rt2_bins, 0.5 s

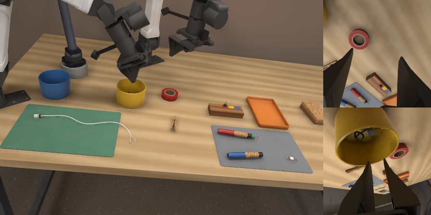R 267 79 914, 31 44 -84, -64 75 16, 22. L 284 265 981, -6 -1 -100, -1 100 -1, 75. Camera 879 -411 1379, -55 59 -59, 65 74 13

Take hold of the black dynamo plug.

0 131 131 85 119 129 137 182 128 128 128 128 128 128 0
